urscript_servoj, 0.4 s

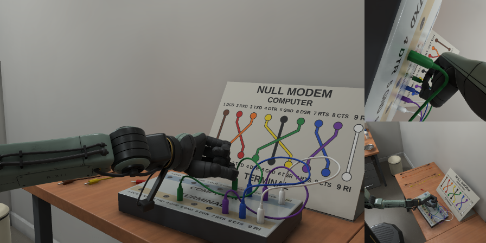R joints 79 5 88 50 -23 -130, 246 -645 92, -16 -95 -27, 98 -18 4, 0, tips 22 47 129, 25 63 131, 8 53 89, -14 49 80. Torso joints 695. Base. Camera -465 -399 326, 97 -17 -17, -17 -99 0
servoj([1.3790, 0.0940, 1.5330, 0.8675, -0.3932, -2.2608])
rq_move(255)
set_thumb([0.022, 0.047, 0.129])
set_index([0.025, 0.063, 0.131])
set_middle([0.008, 0.053, 0.089])
set_ring([-0.014, 0.049, 0.080])
set_torso([0.695])
set_base([0.000, 0.000, 0.0000])

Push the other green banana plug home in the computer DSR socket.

servoj([1.3788, 0.0962, 1.5135, 0.8986, -0.3823, -2.2946])
set_thumb([0.024, 0.059, 0.122])
set_index([0.028, 0.052, 0.124])
set_middle([0.008, 0.052, 0.086])
set_ring([-0.014, 0.049, 0.077])
set_base([0.000, 0.000, -0.0003])
